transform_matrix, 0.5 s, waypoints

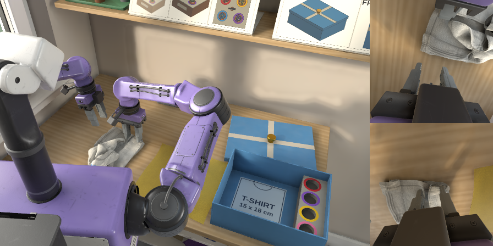R 519 -72 30, 0 -1 -100, -30 -95 1, 36. L 572 65 62, -6 -20 -98, -95 31 0, 44. Base. Camera -364 -311 841, 77 4 -64, 7 -100 1
right matrix: 0.953 -0.304 0.000 0.519 -0.304 -0.953 -0.006 -0.072 0.001 0.006 -1.000 0.030; gripper: 0.036
left matrix: -0.299 -0.952 -0.064 0.572 -0.931 0.305 -0.199 0.065 0.209 0.000 -0.978 0.062; gripper: 0.044
base: 0.000 0.000 0.000

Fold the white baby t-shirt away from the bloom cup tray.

right matrix: 0.953 -0.304 0.000 0.519 -0.304 -0.953 -0.005 -0.072 0.002 0.005 -1.000 0.023
left matrix: -0.299 -0.952 -0.064 0.572 -0.931 0.305 -0.199 0.065 0.209 0.000 -0.978 0.061
base: 0.000 0.000 -0.001
